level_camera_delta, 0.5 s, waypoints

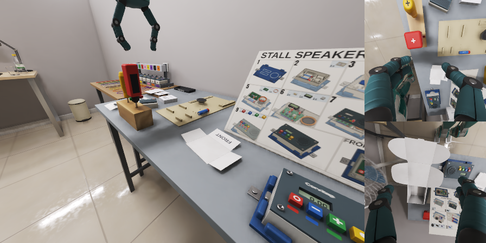R 368 -91 -89, 1 100 0, -82 1 57, 126, tips 0 -75 146, 12 74 147, -12 74 147. L -129 -34 432, 1 100 1, 84 -1 54, 63, tips 0 43 146, 12 -37 147, -12 -37 147. Base. Head 35 28. Camera 246, 0 47 88, 100 0 0

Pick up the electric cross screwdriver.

R500500500501500500500 L448514521500479500494t500495500i500501500m500501500 E496499
